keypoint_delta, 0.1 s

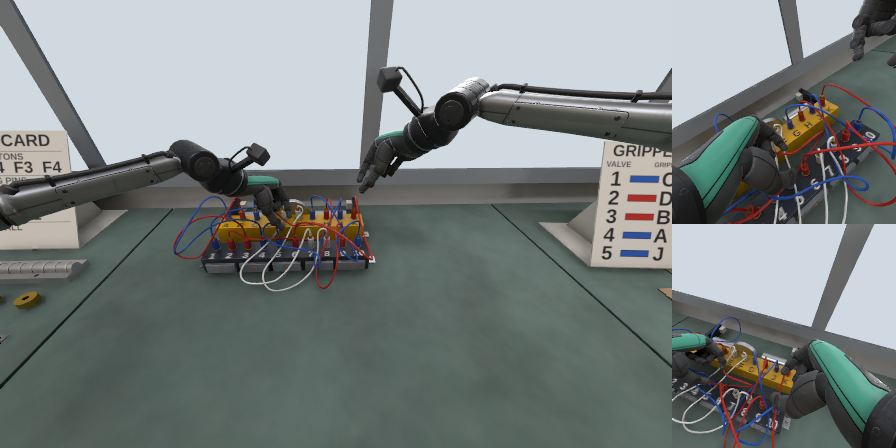R 57 215 457, -49 87 -2, -5 0 100, 17, tips 15 24 124, 15 70 125, 7 44 74, -10 40 66, -22 39 59. L -116 311 457, 36 93 -4, -22 4 -98, 17, tips 15 -24 124, 15 -70 126, 7 -43 74, -10 -40 66, -22 -39 59. Base. Camera 430, 1 58 82, 100 -1 0

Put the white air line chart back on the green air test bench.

R500500500500500496500500505t500499500i500500500m500500500r500500500l500500500 L494491500500501495502500504t500500501i500500500m500501500l500500500 B500500500
